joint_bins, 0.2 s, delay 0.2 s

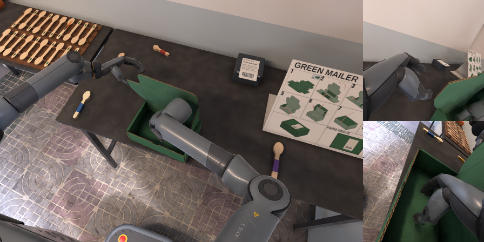R joints 64 40 -77 97 72 -54 -1, 566 7 807, -7 -20 -98, 33 92 -21, 62, tips 17 7 123, 27 84 125, 6 86 125, -16 87 121. L joints 45 55 -43 73 137 -37 -13, 714 165 924, -4 -86 -50, -97 16 -20, 48, tips 17 -15 124, 26 -79 125, 6 -79 124, -15 -79 121. Torso joints 628. Base. Camera 209 -184 1659, 45 15 -88, 32 -95 0

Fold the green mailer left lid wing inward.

128 128 128 128 128 128 128 182 128 128 128 128 129 128 128 128 128 128 128 128 128 127 128 127 128 128 128 127 128 128 128 128 128 128 128 128 128 128 128 128 128 128 128 128
